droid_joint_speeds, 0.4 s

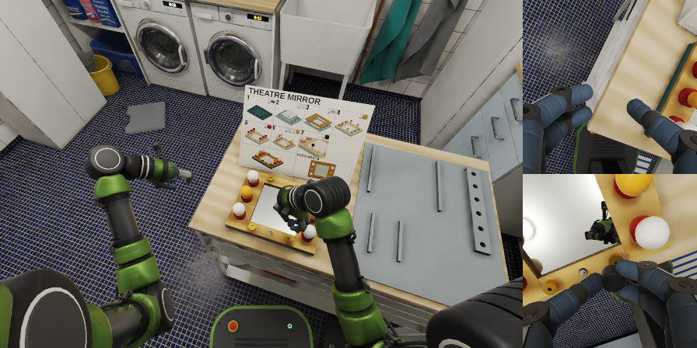R joints -18 -10 132 21 -90 150, 388 -84 128, -2 -3 -100, -59 -81 4, 11, tips 0 -14 144, 12 14 146, -12 15 146. L joints 21 5 115 59 -109 94, 509 250 146, 28 -19 -94, 5 -98 21, 32, tips 0 25 146, 12 -24 147, -12 -24 146. Torso joints 675. Base. Head 0 57. Camera 102 1 827, 54 0 -84, 0 -100 0

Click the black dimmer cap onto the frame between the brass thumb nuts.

[-0.24, -0.03, -0.38, -0.07, 0.43, 0.01, 1.00, 0.000, 0.000, 0.000, 0.000, 0.000, 0.000, 0.000, 0.000, 0.000, 0.00, 0.00, 0.00, 0.00, 0.00, 0.00, 0.75, 0.000, 0.000, 0.000, 0.000, 0.000, 0.000, 0.000, 0.000, 0.000, 0.000, 0.000, 0.000, 0.000, 0.00, 0.00]
